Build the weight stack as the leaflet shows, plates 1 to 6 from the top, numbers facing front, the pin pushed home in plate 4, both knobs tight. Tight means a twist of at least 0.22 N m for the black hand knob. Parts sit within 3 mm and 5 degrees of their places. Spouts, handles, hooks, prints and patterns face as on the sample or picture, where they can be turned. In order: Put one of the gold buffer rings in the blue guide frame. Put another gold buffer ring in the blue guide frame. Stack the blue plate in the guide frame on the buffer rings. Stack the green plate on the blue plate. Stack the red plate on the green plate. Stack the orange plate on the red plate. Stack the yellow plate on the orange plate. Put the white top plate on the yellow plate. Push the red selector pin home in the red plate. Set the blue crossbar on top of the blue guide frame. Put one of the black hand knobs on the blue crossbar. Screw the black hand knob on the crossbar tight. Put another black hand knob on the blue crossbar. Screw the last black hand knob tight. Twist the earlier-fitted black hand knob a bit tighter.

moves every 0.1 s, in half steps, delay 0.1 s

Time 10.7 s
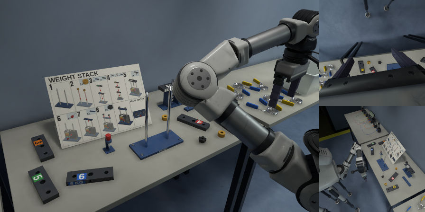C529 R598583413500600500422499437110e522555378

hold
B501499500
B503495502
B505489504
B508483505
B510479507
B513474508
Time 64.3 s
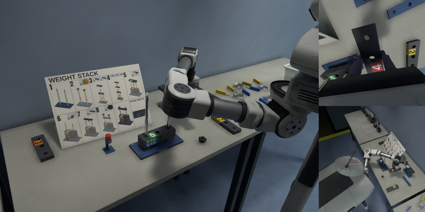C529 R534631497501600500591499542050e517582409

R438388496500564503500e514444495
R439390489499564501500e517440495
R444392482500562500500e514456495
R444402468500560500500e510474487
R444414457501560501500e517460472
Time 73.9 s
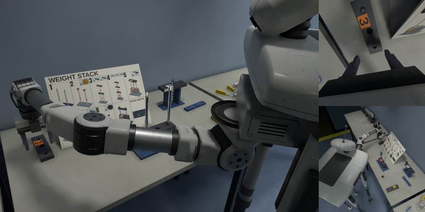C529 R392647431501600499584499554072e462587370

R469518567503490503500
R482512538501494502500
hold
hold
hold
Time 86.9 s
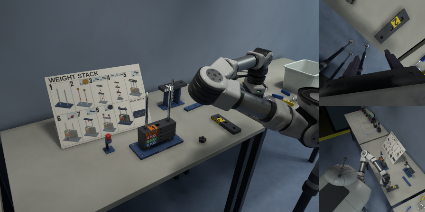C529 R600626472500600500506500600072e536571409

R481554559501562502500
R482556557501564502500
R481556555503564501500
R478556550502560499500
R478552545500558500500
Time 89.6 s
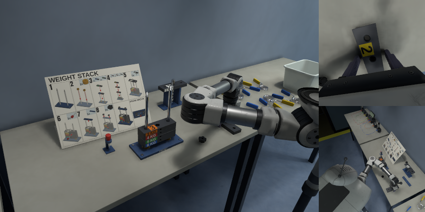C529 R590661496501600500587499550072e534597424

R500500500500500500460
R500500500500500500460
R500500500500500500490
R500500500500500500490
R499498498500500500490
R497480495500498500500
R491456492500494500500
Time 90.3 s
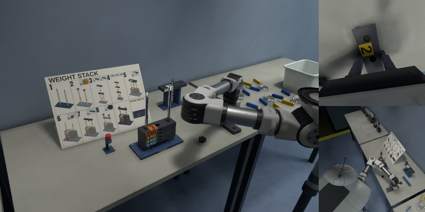C529 R590661496501600501587499550050e534597424

R476432479500486500500
R459414461500476500500
R439412443500464500500
R426416432500452500500
R420420426498444501500e502468388
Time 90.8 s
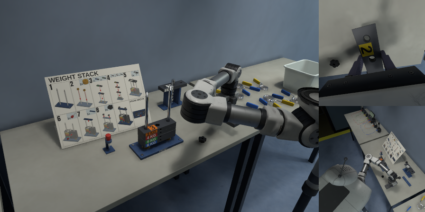C529 R581645488501600500576499564050e532589411

R421420423498440501500e510468386
R420420422500436500500
R418418423500432500500
R417418424500430500500
R414420427500430500500
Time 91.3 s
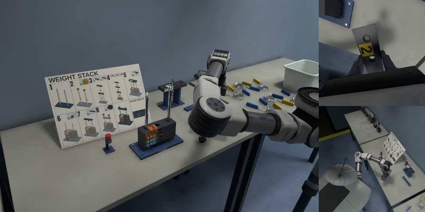C529 R560626468501600500530500595050e536580382

R410422432500430500500
R407422438500434500500
R402422446500440500500e528468465
R397422453498446501500
R392426465498454501500
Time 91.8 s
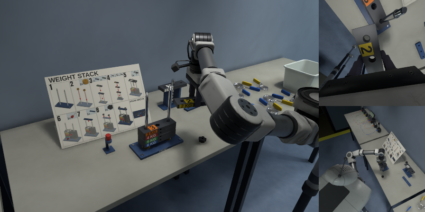C529 R536606451501600500470500596050e546570364

R392432477497464499500
R404442486496476498500
R422454492495486499500
R454470497496494500500
hold
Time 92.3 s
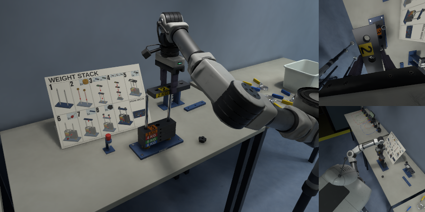C529 R510592445503600497444504583050e546562370

hold
R501494502
hold
hold
R493494516
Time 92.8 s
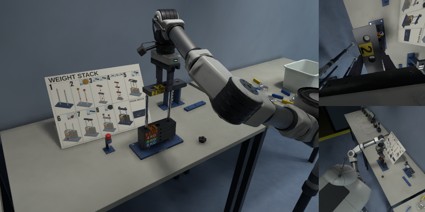C529 R508591445503600496444504582050e546562372

R485496530
R482498536499500498500
R481500532
R488502523
R494504513
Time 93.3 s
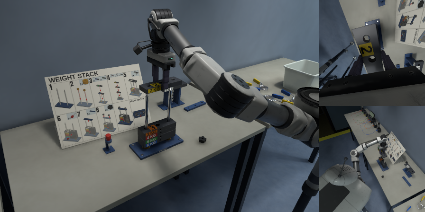C529 R504592452504600496444506582050e543562379

R499512505
R500518500
R500524500
R500530500
R502546499
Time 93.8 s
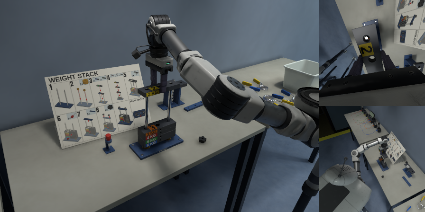C529 R503597453504600496444505582050e542564380

R502560499
R500576500e490544483
R500586500
R500590500
R500584500
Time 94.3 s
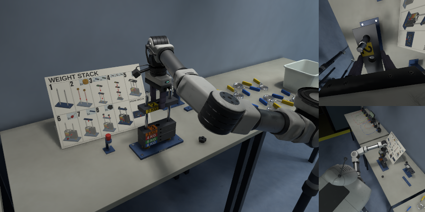C529 R504616453504600496444505583050e540574376

R500570500
R500556500
R500534500
R500518500
R502506499
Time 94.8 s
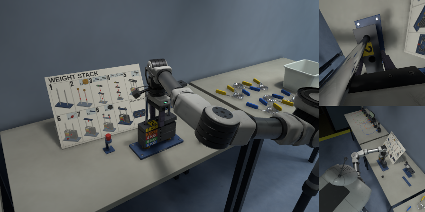C529 R504635453503600496444505583050e538582374

hold
hold
R502508499499500498518
hold
hold
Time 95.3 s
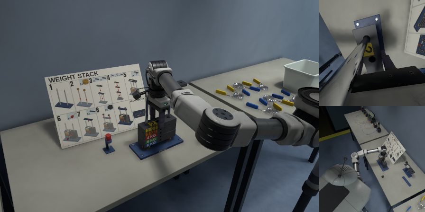C529 R504635453502600498444503583050e538583373

R502506499496500498500
hold
R500502500
hold
hold
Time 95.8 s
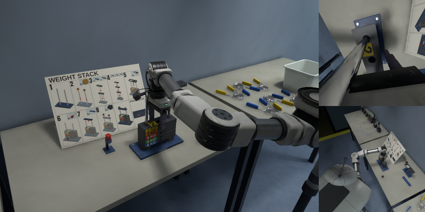C529 R504636453503600496444505583068e538583373

R498488501
R499468503
R504450495
R513442483
R524442465
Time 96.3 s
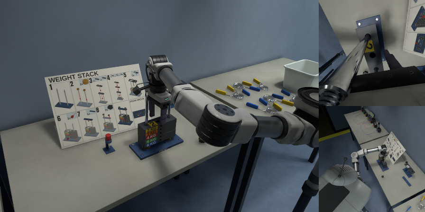C529 R504629453503600496444505582068e539580374

R537450448
R542454457502500499504e525490451
R538456485506500499500e516492472
R528456532508500498500
R520456579508500498500
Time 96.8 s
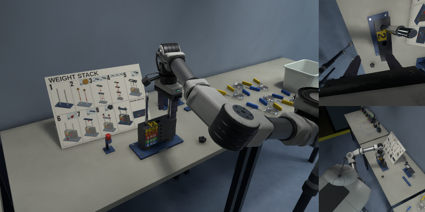C529 R513616445503600499444502583068e544575364

R520462611506500499500
R524474622505498497500
R533490624
R540506625502498499500
R542518624500498500500e483502607
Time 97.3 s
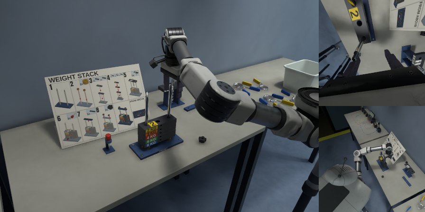C529 R520609475505600503443501582072e539569385

R541528622499498503500e489508608
R536532622499498503500e495510611
R527532623499498503500
R517528624500500504500
R504524627500502504500
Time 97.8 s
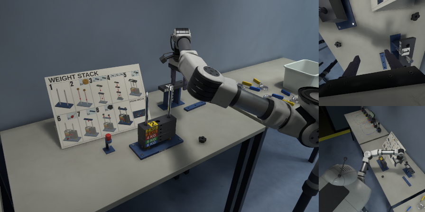C529 R529616507504600501441501581072e537570415

R491514625500502504500
R482504621499502503500
R479496604499504503500
R478494582
R482494552
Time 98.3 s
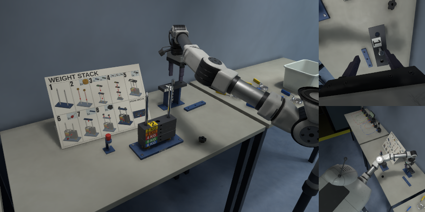C529 R527618538502600500444501583072e548574449

R490496522
R493498504
R495500499501500502500
hold
R500508500
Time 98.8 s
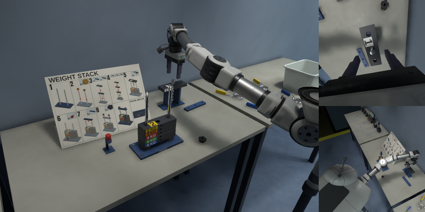C529 R525618543501600500444500583072e555575459

R497520499499500503500
R496536498
R497546499499502503500
R497550499498502501500
R498546501498500501500
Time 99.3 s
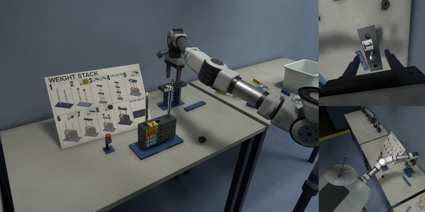C529 R524626543499600500444500583072e553578458

R498538501
R500530500
R499518498500500500460
R500508500500500500460
R500500500500500500460
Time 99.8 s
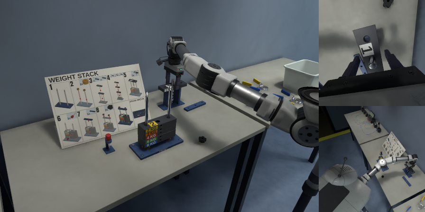C529 R524634542499600499444500583072e551582457

hold
hold
R500500500500500500460
R500500500500500500490
R500500500500500500490
R501490495500500500490
